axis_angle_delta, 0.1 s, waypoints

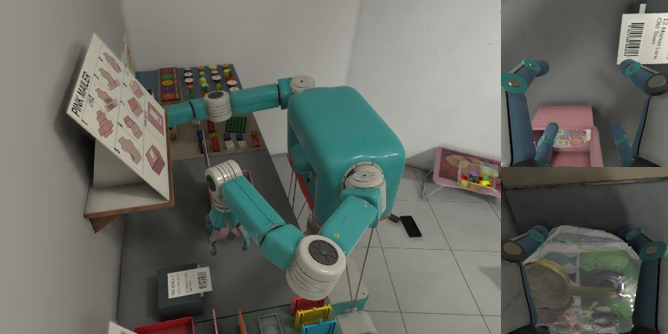R 669 -247 797, 7 5 -100, -68 73 -1, 98, tips 0 -58 123, 53 0 124, 0 54 124, -54 0 124. L 413 247 950, 0 1 -100, 71 71 1, 100, tips 0 56 123, 57 0 123, 0 -57 123, -57 0 123. Base. Camera 473 876 1721, -15 -75 -64, -98 19 0

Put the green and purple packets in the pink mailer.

right position: -0.1 0.0 0.0; rotation: 0.63 0.46 0.63 0.6; gripper: 8.2; thumb: 0.0 0.3 0.0; index: -0.4 0.0 0.0; middle: 0.0 -0.2 0.0; ring: 0.2 0.0 0.0
left position: -0.1 -0.1 0.0; rotation: -0.43 -0.90 0.00 0.3; gripper: 9.9; thumb: 0.0 0.0 0.0; index: 0.1 0.0 0.0; middle: 0.0 0.1 0.1; ring: 0.0 0.0 0.1
base: 0.1 0.0 0.1
